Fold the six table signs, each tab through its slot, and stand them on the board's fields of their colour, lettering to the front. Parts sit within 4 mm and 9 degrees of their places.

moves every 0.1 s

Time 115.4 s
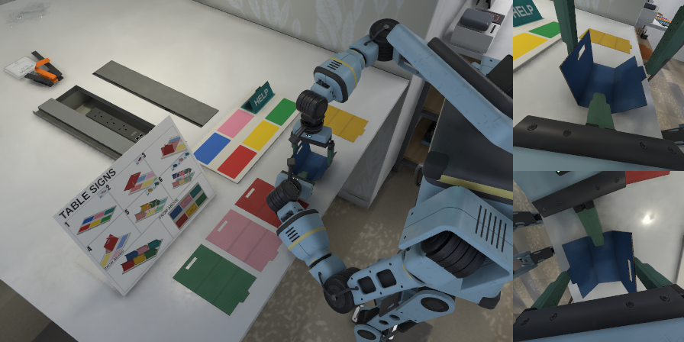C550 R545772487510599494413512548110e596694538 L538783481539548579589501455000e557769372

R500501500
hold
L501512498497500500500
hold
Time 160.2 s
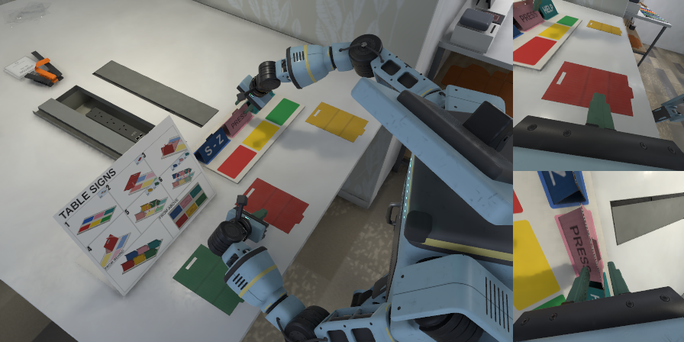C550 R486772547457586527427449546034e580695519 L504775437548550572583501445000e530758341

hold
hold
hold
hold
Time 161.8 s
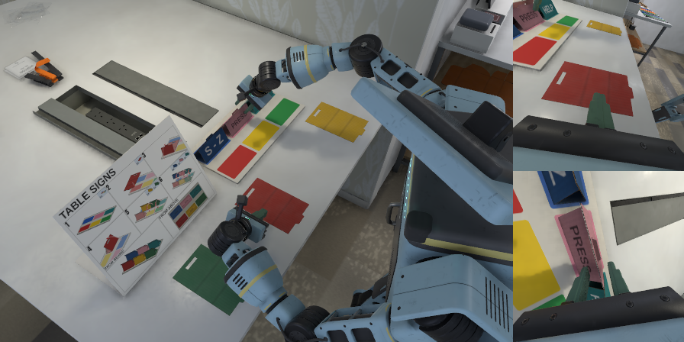C550 R486772547457586527427449546034e580695519 L504775437548550572583501445000e530758341

R501484500499500498510
R502469496498500496500 L500501500
R507471480497500496500
R515487464497500495500 L500502500
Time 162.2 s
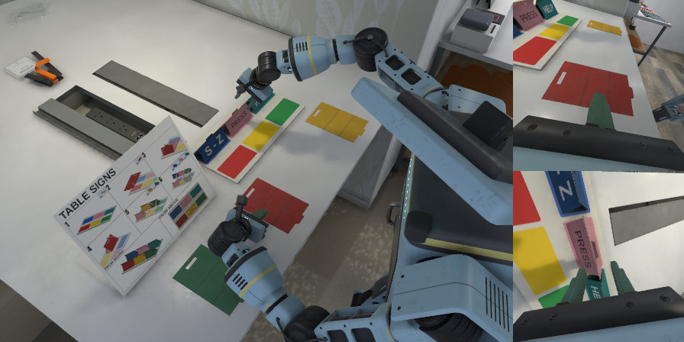C550 R488762541461589524425454548044e582690520 L504775437548550572583501445000e530758341

R519499454497500494500e509486504
R520506449496500494500e505488502 L500501500
R520510447496500494500 L500501500
R520510446496501494500 L500501500
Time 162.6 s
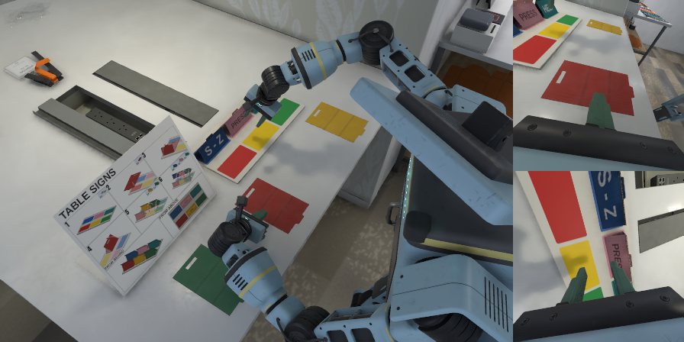C550 R497764520469593520422463550044e585686521 L504776437548550572583500445000e530758341

R520509446496501494500
R520510446496500494500 L500501500
R521510447496500494500e490496494 L500502500
R521510447496500494500
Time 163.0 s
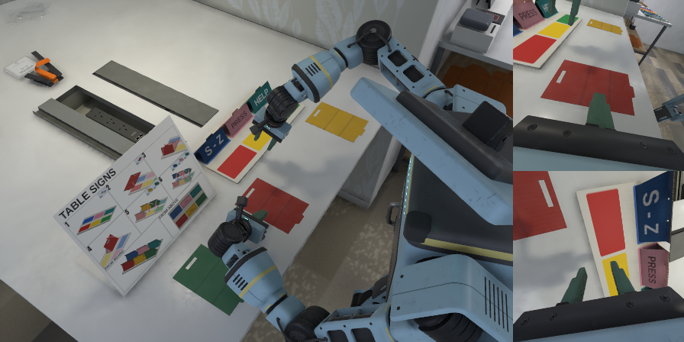C550 R505768499476596515420472552044e582685520 L504776437548550572583500445000e530758341

R520509447496500494500 L500501500
R521511446496500494500
R520510447496500494500e481500488 L500501500
R520510448496500494500e479500485 L500501500
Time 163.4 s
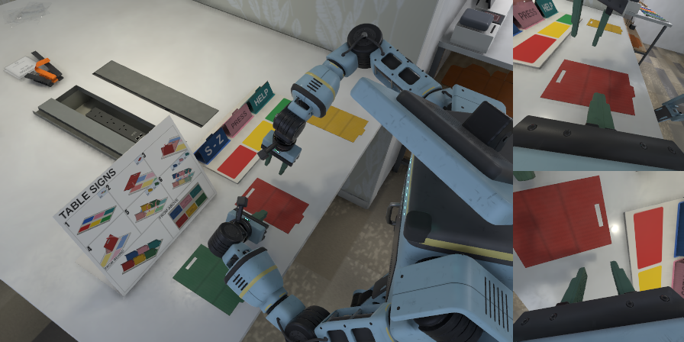C550 R515772473486599509417483554044e575685516 L504777438548550572583501445000e530758341

R520509447496500494500e478503484 L500502500
R521509446496500494500e476505482
R521510447496500494500e475506480 L501502500
R520509447496500494500 L500501500
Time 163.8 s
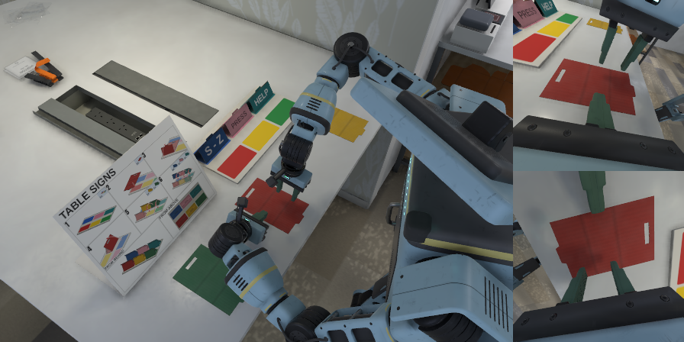C550 R524776450495600504417493555044e565686508 L504777438548550572583500445000e530758341

R520509447496500495500
R521510448496500495500 L500501500
R517507456497500495500 L500501500
R513505466497500496500
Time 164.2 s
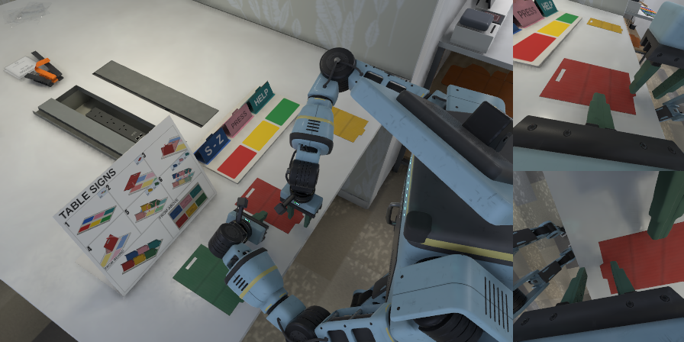C550 R532780430502600499416502555044e555691497 L504778438548550572583501445000e530758341

R507503482e492502489 L500501500
hold
R500500500 L500500500
hold
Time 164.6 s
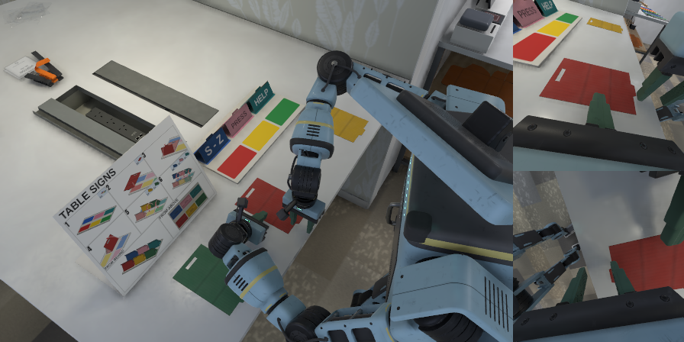C550 R533780427503600498417503555044e553692494 L504778438548550572583501445000e530758341

hold
hold
hold
hold
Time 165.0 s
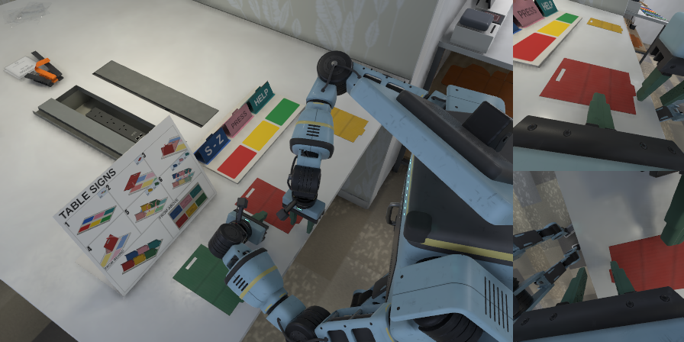C550 R533780427503600498417503555044e553692494 L504778437548550572583501445000e530758341

hold
hold
hold
R506509496 L501509507500499499500
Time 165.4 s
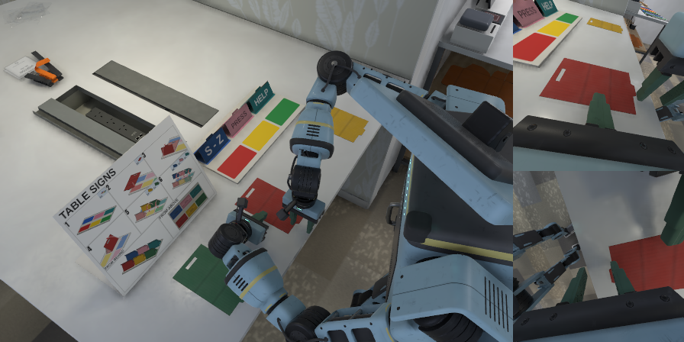C550 R533781427503600498417503555044e553692494 L504778438547550572584500445000e530758341

R512518492 L501517513
R509517494 L501519511
R501511500 L499516504
R490506507 L500513499
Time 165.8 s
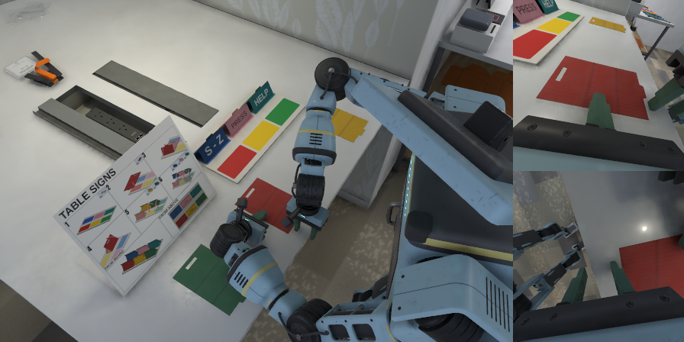C550 R536786425503600498416503555043e552696493 L504783442548548574584501445000e531758346

R483504512
R482505513 L499515498
R488503509 L498517499
R490497507 L498518499
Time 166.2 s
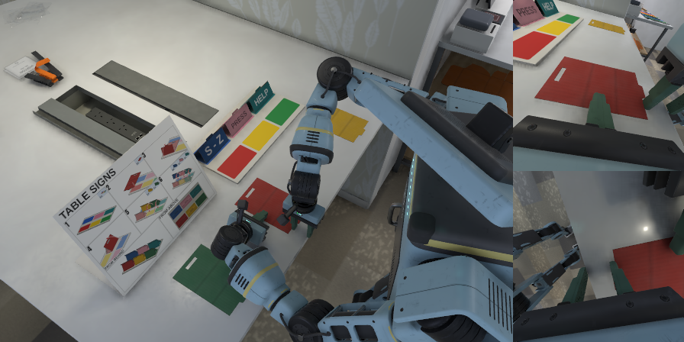C550 R534786427504600497416505554042e552696494 L505783442548546575584501445000e532758346

R489490507
R487481507
R484476510e504481505
R480476513
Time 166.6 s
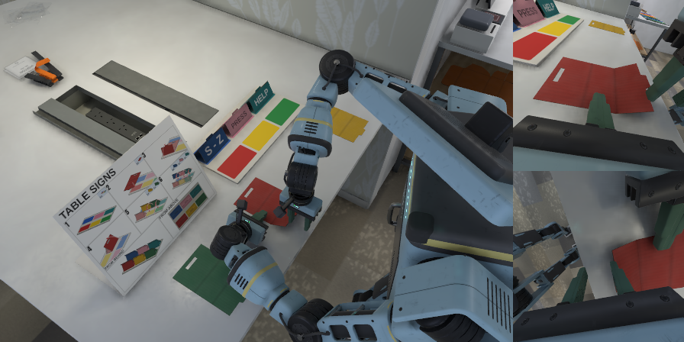C550 R531779428504600498416505555042e553692495 L504783442548546575584501445000e531758346

R475481516 L500518497
R465494523500499501500
R460503528500498500500
R468494522
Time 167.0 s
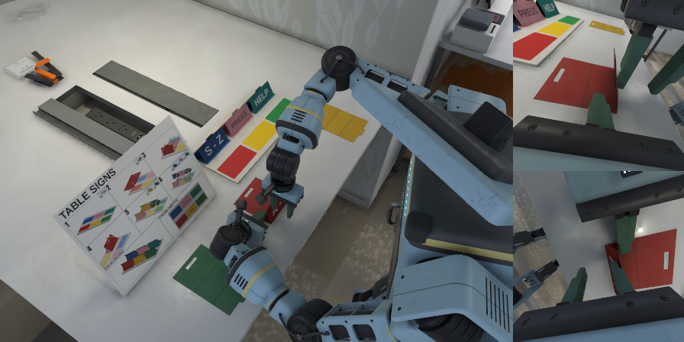C550 R517776438504600498415504553043e555690498 L504783442548546575584501445000e531758346

R479481514500500501540
R477485518501500501540e502491501
R469501527501500501540 L502518496
R465516532500500500540 L505519495495499501500
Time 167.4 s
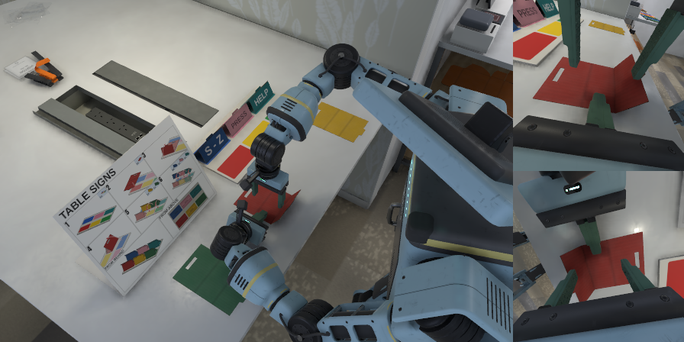C550 R506773447503600498415503553086e556689498 L504783442548546575584501446000e532758346

R467524532500500500531 L508520493495498501500
R476529522e494517494 L507520493
R485530511 L504520494494499501500
R493524505
